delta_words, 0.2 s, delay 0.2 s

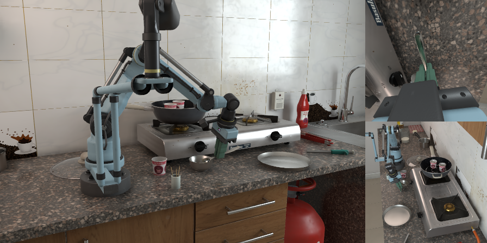R 136 375 1192, -14 96 26, 44 29 -85, 7. Camera 1245, 0 21 98, 100 0 0

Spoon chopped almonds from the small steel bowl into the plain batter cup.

R right 1 near 1 tipnear 8 cw 3 tipright 3 close 2
